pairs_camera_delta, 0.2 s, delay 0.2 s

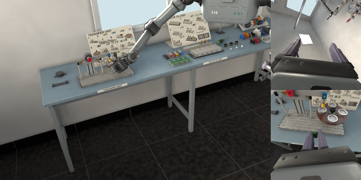R -154 -161 1909, -33 3 95, 81 -51 30, 17. L 676 -86 1253, -49 26 -83, 77 58 -27, 94. Base. Camera 1871, -9 -83 -55

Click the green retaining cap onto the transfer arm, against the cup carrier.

R: position x=-16 y=-44 z=+51 rotation rx=+11.2 ry=-3.2 rz=+10.9 grip=-17
